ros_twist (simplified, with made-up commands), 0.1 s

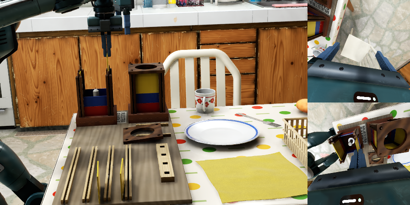R 433 105 239, 1 -1 -100, 100 2 1, 1. L 487 371 278, 1 0 -100, -26 97 0, 110. Base. Camera 515 -1469 532, 4 96 -29, 100 -5 -3

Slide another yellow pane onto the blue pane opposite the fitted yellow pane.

right_twist: {linear: {x: 0.002, y: 0.000, z: -0.071}, angular: {x: 0.00, y: 0.00, z: 0.00}}
right_gripper: {position: 0.000}
left_twist: {linear: {x: 0.000, y: 0.000, z: 0.000}, angular: {x: 0.00, y: 0.00, z: 0.00}}
left_gripper: {position: 0.110}
cmd_vel: {linear: {x: 0.000, y: 0.000}, angular: {z: 0.00}}
